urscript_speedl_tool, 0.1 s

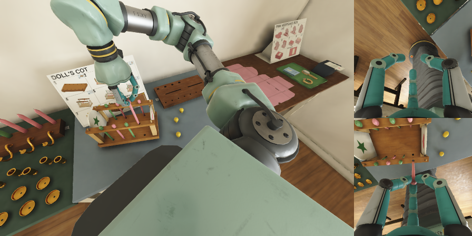R -174 300 292, 1 100 -2, 91 -2 -42, 8, tips 0 -11 146, 12 7 145, -10 6 146. L -481 288 -117, 0 100 0, -18 0 98, 38, tips 0 27 146, 24 -14 147, -23 -14 147. Base. Head -46 54. Camera 609, 0 81 58, 100 0 0

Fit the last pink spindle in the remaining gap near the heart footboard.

speedl(in_tool([0.000, 0.004, 0.019, 0.00, 0.00, 0.00]), a=5) # right
rq_move(255) # right
set_thumb([0.000, 0.000, 0.000]) # right
set_index([0.000, 0.000, 0.000]) # right
set_middle([0.000, 0.000, 0.000]) # right
speedl(in_tool([0.000, 0.000, 0.000, 0.00, 0.00, 0.00]), a=5) # left
rq_move(186) # left
set_thumb([0.000, 0.000, 0.000]) # left
set_index([0.000, 0.000, 0.000]) # left
set_middle([0.000, 0.000, 0.000]) # left
set_base([0.000, 0.000, 0.00])
set_head([0.00, 0.00])
